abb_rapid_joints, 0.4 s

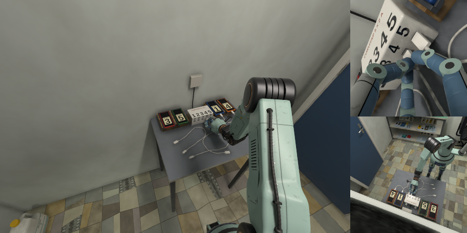R joints 31 49 111 144 56 12, 580 -238 51, 90 0 -43, -43 -1 -90, 3, tips 0 0 145, 13 5 148, -13 5 148. Torso joints 279. Base. Camera 49 183 713, 68 -23 -70, -32 -95 0
MoveAbsJ [31.0,49.0,111.2,143.6,55.9,11.7], vmax, fine, tool0;
g_MoveTo 3.3;
Set_thumb [0.0,0.5,144.8];
Set_index [13.3,4.8,147.6];
Set_middle [-13.4,5.2,147.6];
Set_torso [279.3];
Set_base [0.0,0.0,0.0];

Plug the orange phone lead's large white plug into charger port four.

MoveAbsJ [30.2,46.4,109.6,140.3,47.3,15.9], vmax, fine, tool0;
g_MoveTo 0.0;
Set_thumb [0.0,4.3,142.6];
Set_index [-0.8,-0.4,140.9];
Set_middle [0.5,-0.3,140.9];
